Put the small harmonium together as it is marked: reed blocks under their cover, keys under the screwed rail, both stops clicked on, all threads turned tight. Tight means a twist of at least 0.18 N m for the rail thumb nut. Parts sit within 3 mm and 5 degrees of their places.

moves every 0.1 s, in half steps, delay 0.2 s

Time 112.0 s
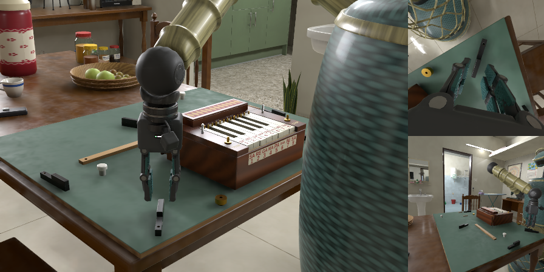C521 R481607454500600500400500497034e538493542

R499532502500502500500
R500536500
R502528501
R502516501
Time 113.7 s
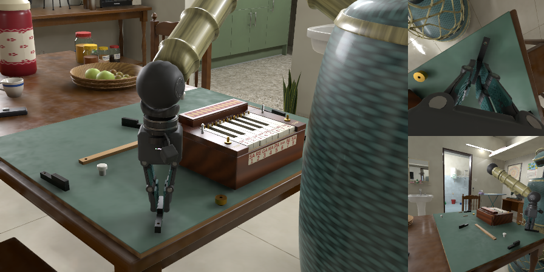C521 R481613455500600500400500498011e536495542

R515434524500548500500
R521444537500562500500
R529452547501570498500
R535462553501574498500
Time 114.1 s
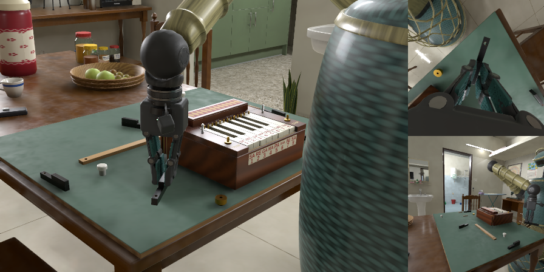C521 R483599458500600500402500521011e546486543

R537470557501574498500
R538478560501574498500
R538480560501574498500
R538480560501574498500
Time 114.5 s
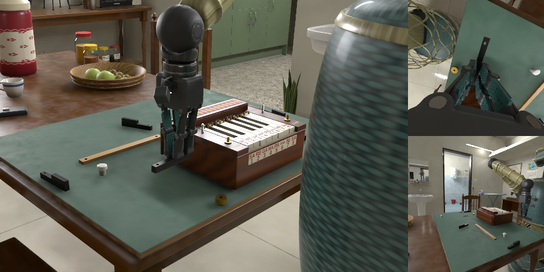C521 R490590469501600501427500569011e562476546

R538480560501574498500
R538480560501574498500
R538480560501574498500
R538480560501574498500
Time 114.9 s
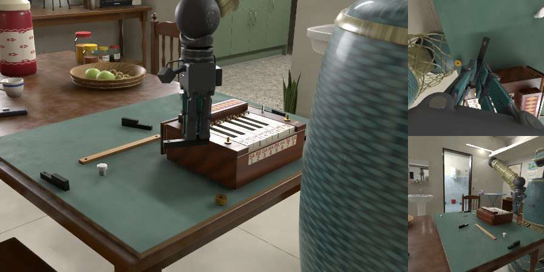C521 R498586482502600500475500597011e578469547

R538480560501574498500
R538484560501572498500
R538492560501566498500
R535508556501554498500
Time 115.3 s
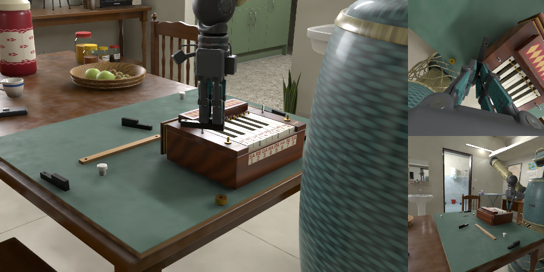C521 R505583493502600499523500597011e595463546

R529524547501540498500
R516530527501522498500
R505526510501510498500
R500514500
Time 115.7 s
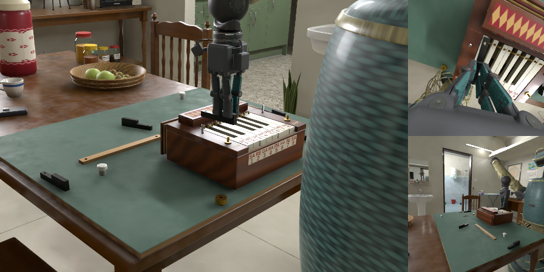C521 R514584507503600498566500576011e606461546

hold
R501500498
R500500500
hold
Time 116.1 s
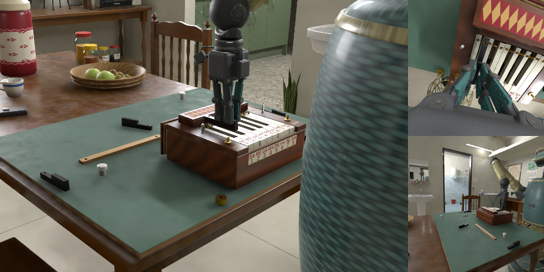C521 R515587508503600498569499572011e605462546

hold
R498502499
R497504501
R497506501500498500500
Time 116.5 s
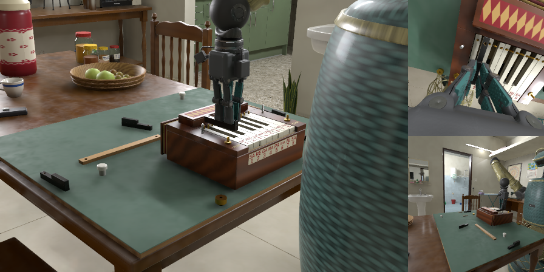C521 R515587508503600498569499573011e605462546

R500506500
R500506500
R500506500
R500506500
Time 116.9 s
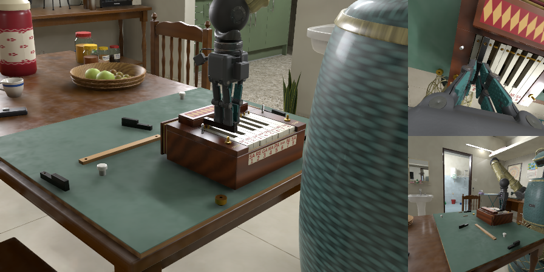C521 R514589508503600498568499573011e604462547

R500508500
R500510500
R501508498
R499508497501500503500
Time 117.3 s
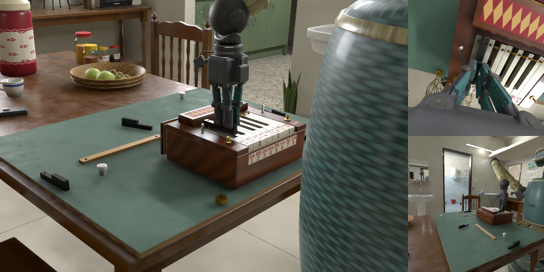C521 R514590508503600498568499573011e603462547

R498508499
R500506500502500501500
R500506500502500501500
R501506498
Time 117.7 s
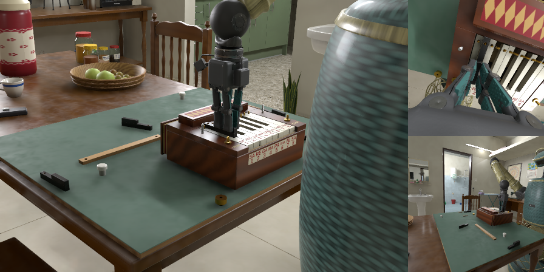C521 R514592508502600498568500573011e602463547

R501506498502500501500
R500506500
R500506500502500501500
R500506500
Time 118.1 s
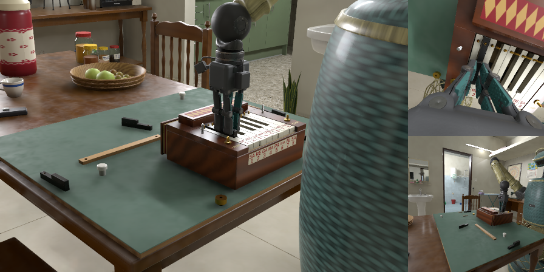C521 R515594508501600499568499573011e601462547

hold
R500500500500500500510
R500500500500500500505
hold
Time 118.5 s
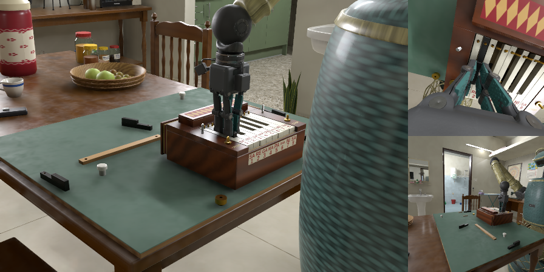C521 R515595508501600500568500573011e601462546

hold
hold
hold
R499486497
R502470501
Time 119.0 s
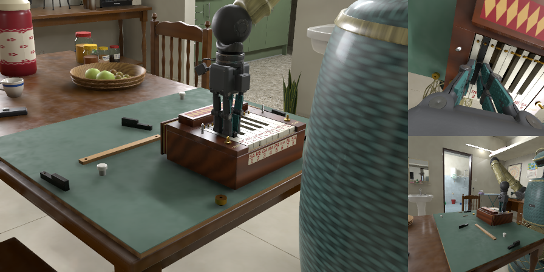C521 R515595508501600500568500573016e601462547

R521458516500498500500
R543456533500494500518
R570472554500488500500
R589492572500484500500
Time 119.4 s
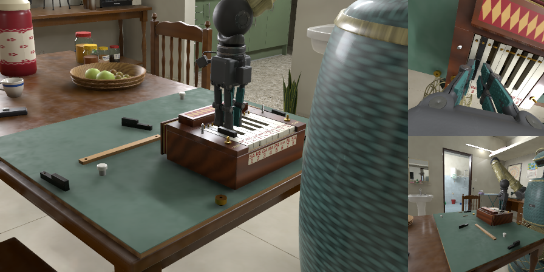C521 R516589509501600500568500574016e607462546

R600502578500480500500
R601504579501478498500
R601502579501478498500
R600502578503478499500
